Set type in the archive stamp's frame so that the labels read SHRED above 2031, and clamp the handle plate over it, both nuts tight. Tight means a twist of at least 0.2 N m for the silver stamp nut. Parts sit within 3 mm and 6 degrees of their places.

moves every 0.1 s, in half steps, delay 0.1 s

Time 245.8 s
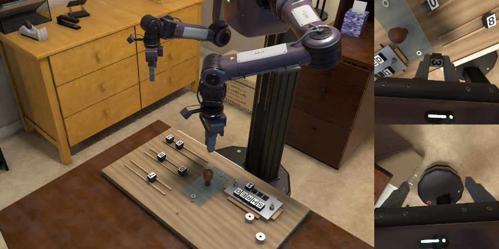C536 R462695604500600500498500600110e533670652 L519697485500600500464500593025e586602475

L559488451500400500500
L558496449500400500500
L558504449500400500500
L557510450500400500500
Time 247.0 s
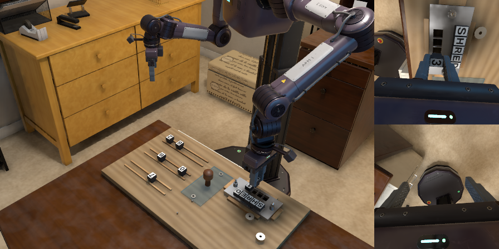C536 R462695604500600500498500600110e533670652 L553707455500600500432500427025e607592481

hold
hold
hold
L502498501
L502500501
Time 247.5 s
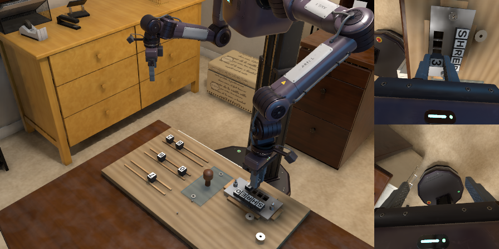C536 R462695604500600500498500600110e533670652 L553707455500600500432500426025e607593481

L502504501
L502508501
L502508501
L502508501
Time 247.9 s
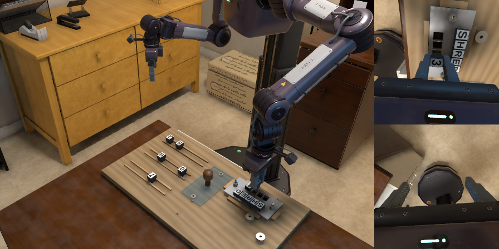C536 R462695604500600500498500600110e533670652 L553708454500600500432500427025e606593480

L503508502
L502510504
L500510503
L500508503
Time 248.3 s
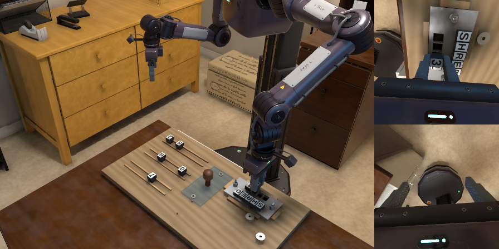C536 R462695604500600500498500600110e533670652 L553711454500600500432500427025e605594480

L500508503
L500508503
L502510501
L502510501
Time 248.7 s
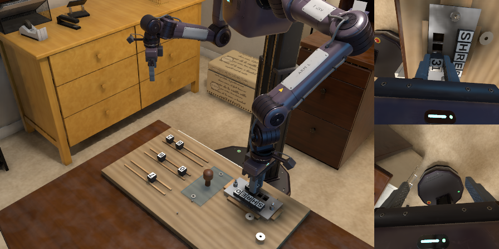C536 R462695605500600500498500600110e533670652 L553713455500600500432500427025e604595479

L502510501
hold
L502502501
hold
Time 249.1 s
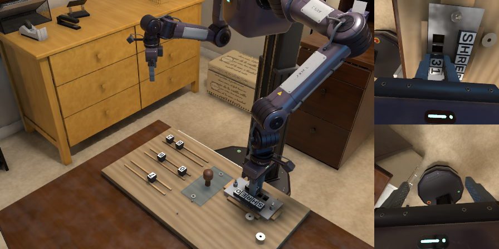C536 R462695604500600500498500600110e533670652 L553715455500600500432500427025e603595479

hold
hold
L502498501499500502510
L503498502500500500508
hold
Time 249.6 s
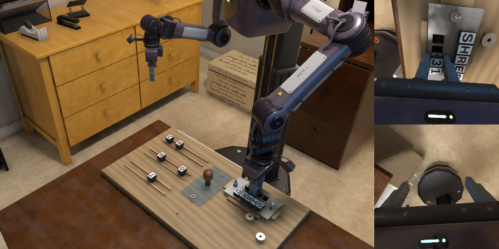C536 R462695604500600500498500600110e533670652 L553715455499600500432500427025e603595479

hold
hold
hold
hold
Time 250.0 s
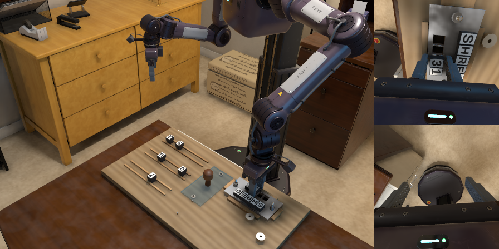C536 R462695604500600500498500600110e533670652 L553715454500600500432500427033e603595479

L498484503
L495460504
L477446511
L449442522500500500503
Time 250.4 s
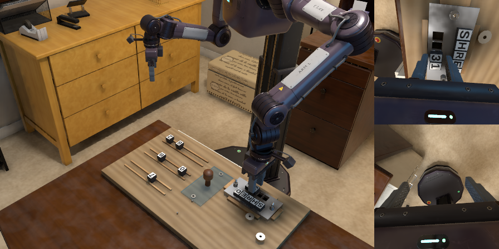C536 R462695604500600500498500600110e533670652 L552710455500600500432500427033e605594480

L421448533
L404460538500500500505
L396476540
L392488542500500500506
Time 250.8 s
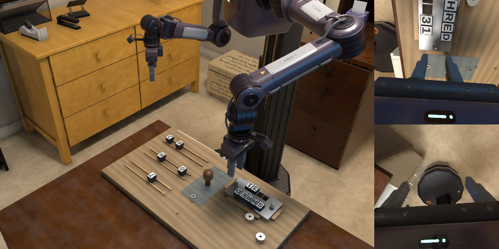C536 R461695604500600500498500600110e533670652 L533700462500600500432500427038e600596478

L393496543e408528484
L393498543e400526491
L399506539
L413524537
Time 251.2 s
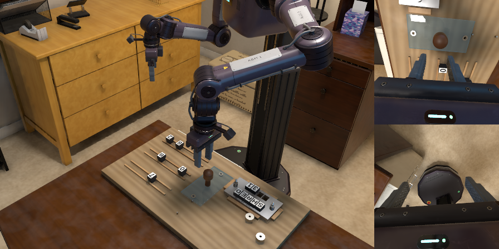C536 R461695604500600500498500600110e533670652 L509699471500600500432500427040e580603474

L434534528
L461538519
L483528510
hold
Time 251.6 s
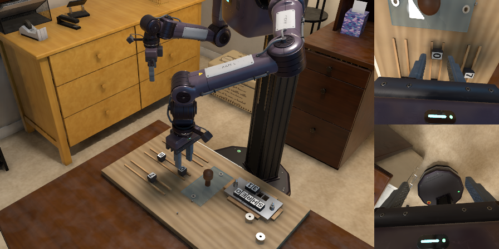C536 R461695604500600500498500600110e533670652 L496707476500600500432500427040e565609476

L500500503
hold
hold
L499508502
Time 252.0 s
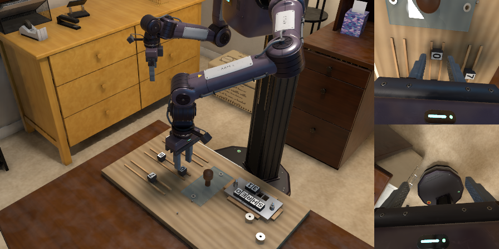C536 R462695604500600500498500600110e534670652 L496708476500600500432500427040e564610476

L499524502
L500532503
L503530502500500500480
L502518501
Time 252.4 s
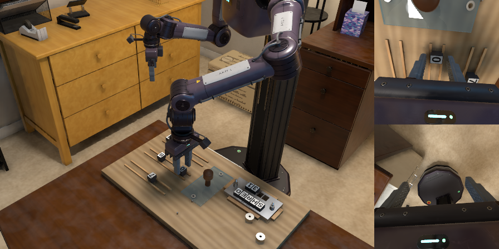C536 R462695604500600500498500600110e533670652 L495713476500600500432500427040e562612477

L502506504
hold
L502498501
hold
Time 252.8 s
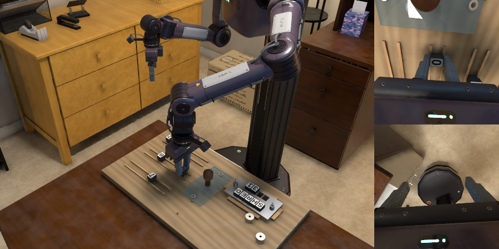C536 R462695604500600500498500600110e533670652 L496716476500600500432500427025e562613478

hold
L500484503500500500494
L500460503
L510436500
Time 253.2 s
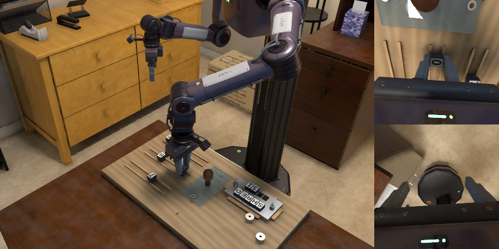C536 R461695604500600500498500600110e533670652 L495713476500600500432500427025e562612477

L522418494
L548422483
L576442472
L596466464
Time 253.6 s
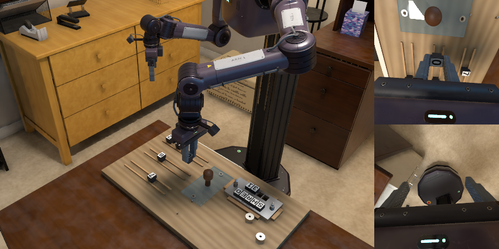C536 R461695605500600500498500600110e534670652 L503698473500600500432500427025e571606475

L603486462
L606498461
L606502461
L604510460
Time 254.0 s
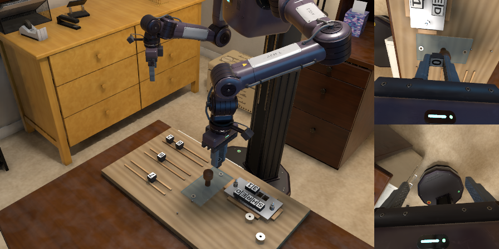C536 R462695604500600500498500600110e533670652 L526695464500600500432500427025e591599476

L603522462
L596530464
L587536467
L569534474498498499500
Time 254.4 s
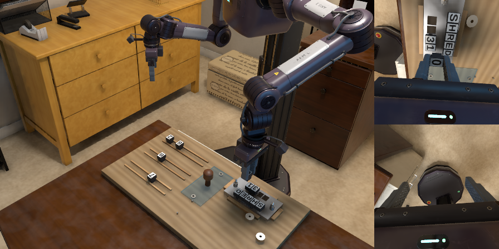C536 R462695604500600500498500600110e533670652 L548701455500600501432500427025e605593480

L545530483
L523520492
L510508500
hold
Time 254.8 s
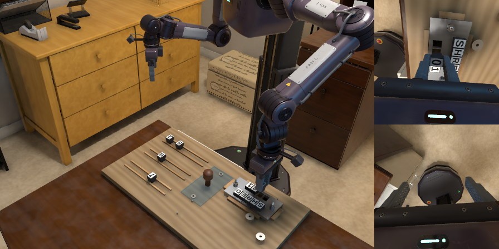C536 R462695604500600500498500600110e533670652 L557707451500600500433500426025e607592481

hold
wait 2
L500500500499502502500
L500504500
L502508501
